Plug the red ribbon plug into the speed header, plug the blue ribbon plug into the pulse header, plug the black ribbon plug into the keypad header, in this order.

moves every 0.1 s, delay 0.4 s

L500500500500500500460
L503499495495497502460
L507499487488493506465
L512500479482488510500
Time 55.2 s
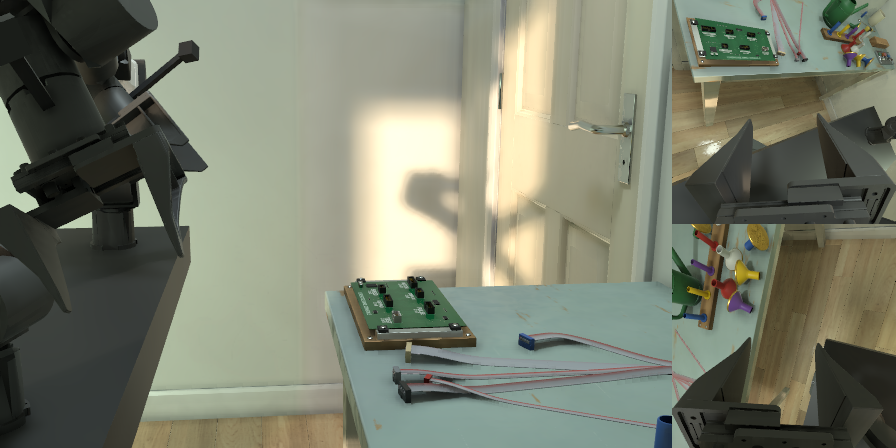C512 R466534373544584468411538475075 L451533516558562447484445418075

L516502472478484512500
L521503467474480513500
L525503464472476514500
L529502461469474514500
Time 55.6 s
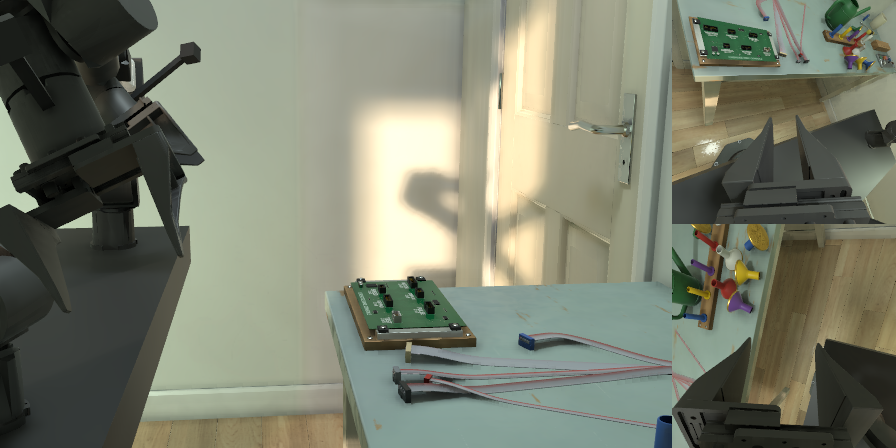C512 R466534373544584468411538475075 L452534516559562448489443419027

L531500458467472514500
L533500457466471514500
L534499457465470513500
L535500459465470513500
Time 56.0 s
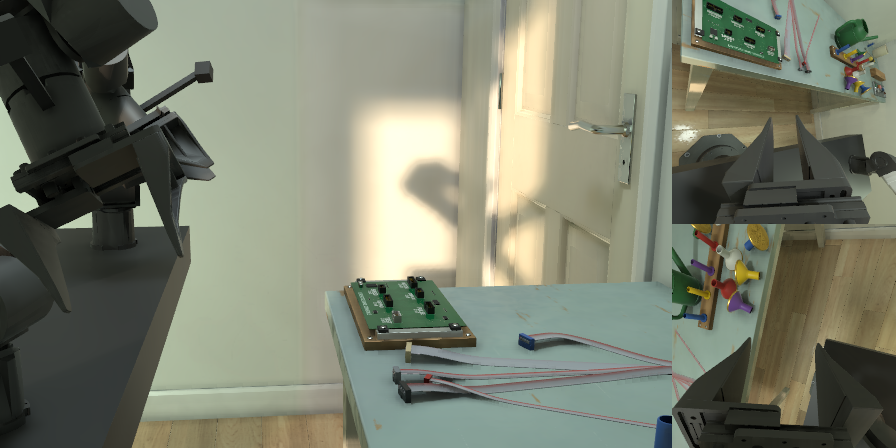C512 R466534373544584468411538475075 L459539508562562452515431430027

L534502461466469514500
L533505463468470515500
L530511465470471517500
L528516467472471518500
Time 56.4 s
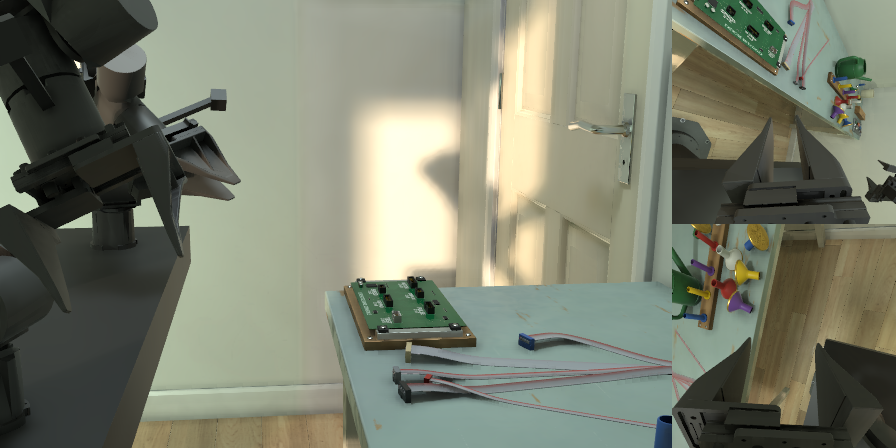C512 R466534373544584468411538475075 L467542499566561456538422451027

L527520469474471519500
L526521470475471519500
L525523471477470520500
L523523472477470520500
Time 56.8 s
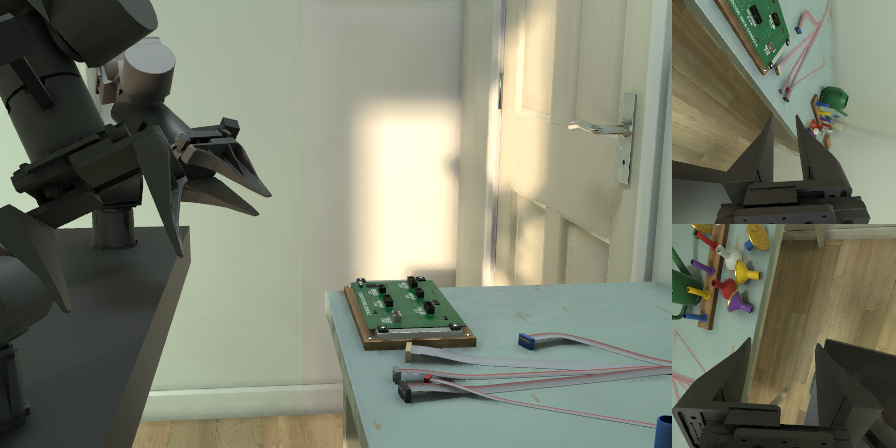C512 R466534373544584468411538475075 L478545489570559460559421484027

L522524473478470521500
L521524476478470521500
L521522476478469521500
L520522475478469520500
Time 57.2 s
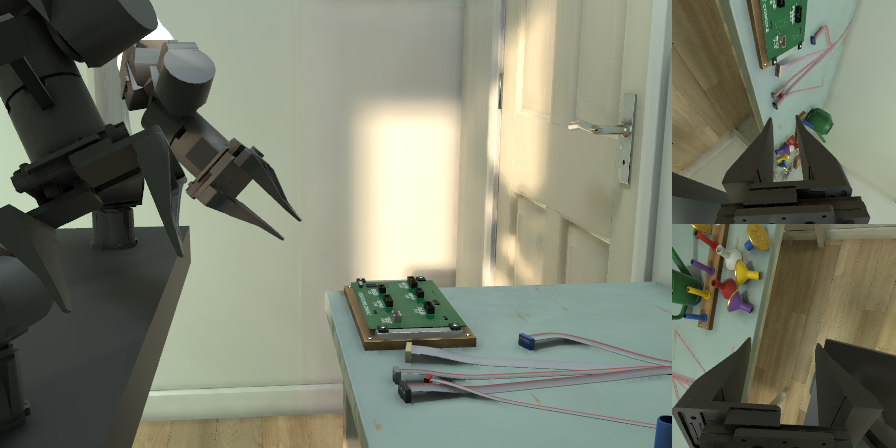C512 R466534373544584468411538475075 L487551480570563466570431518027

L520522473478469520500
L520522473478469521500
L521521473478469521500
L521519473478468520500
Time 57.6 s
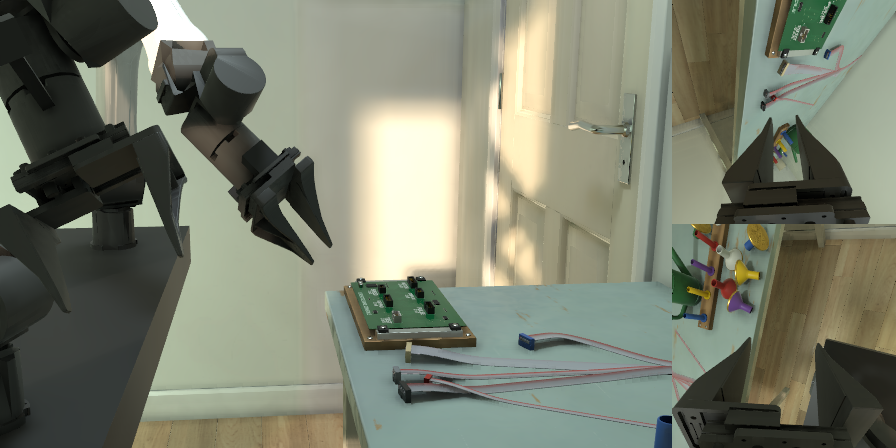C512 R466534373544584468411538475075 L497556471568568472570453554027

L522519473478468520500
L522519474480472516500
L523521475484479512500
L520521477489487507500
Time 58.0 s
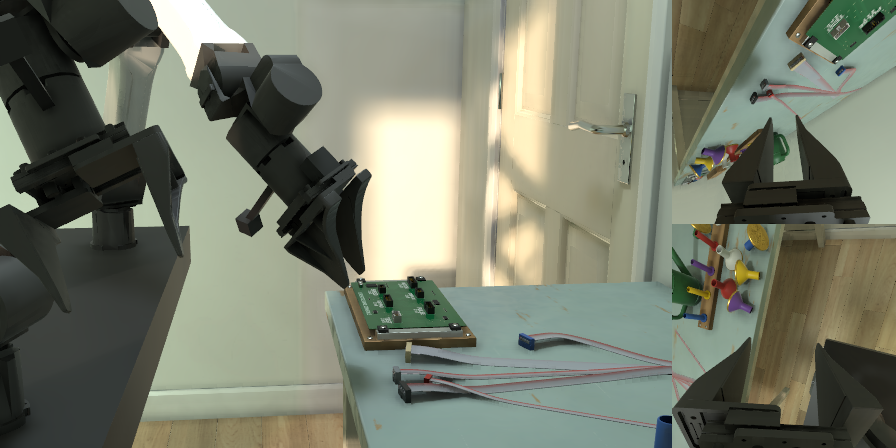C512 R466534373544584468411538475075 L507561462564572475556478580027

L519519479493495502500
L515517485497499499500
L511515490
L508512494499501499500
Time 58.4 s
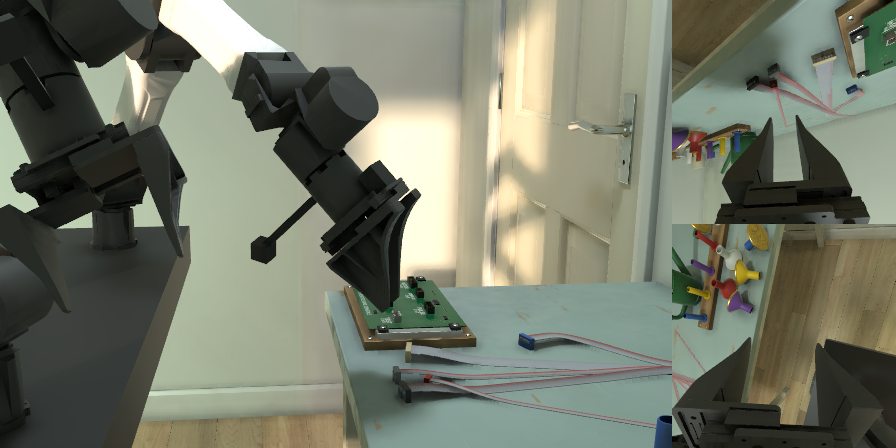C512 R466534373544584468411538475075 L514565455562575476539497592027

L505509497
hold
L502503499
L502503499500501500500
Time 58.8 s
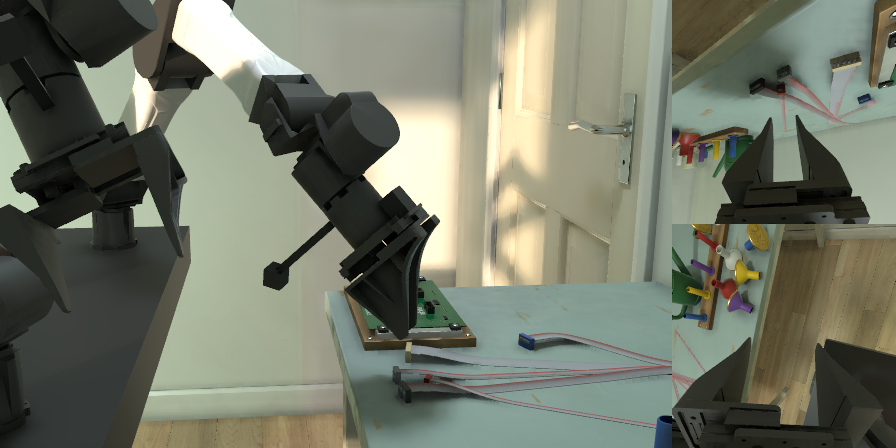C512 R466534373544584468411538475075 L519571451562575476536500593027

hold
hold
hold
L501503498
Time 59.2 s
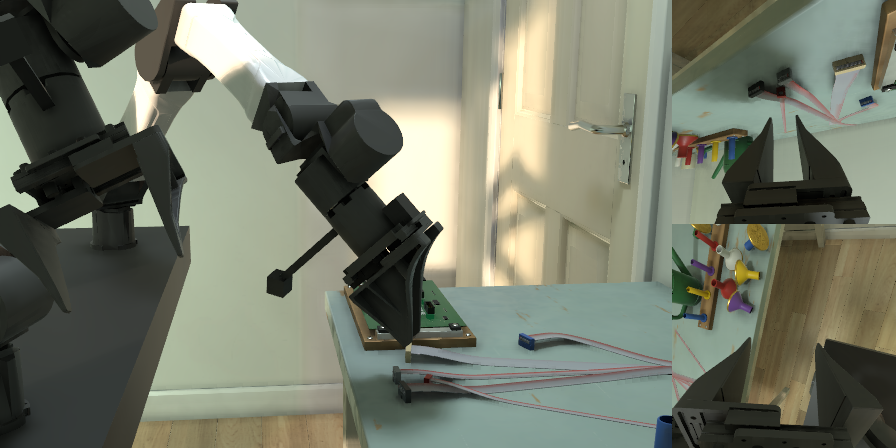C512 R466534373544584468411538475075 L519572451562574476536500593027

L506509493498504501500
L512515488496507501500
L515518488
L515517489496505501500
L511513492
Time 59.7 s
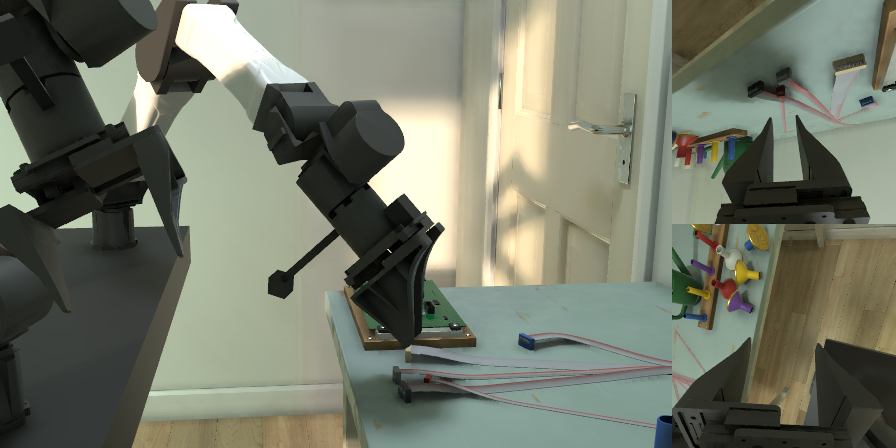C512 R466534373544584468411538475075 L520572451563574476536500593027

L507510496499502500500
L503507498500501500500
L501504499
hold
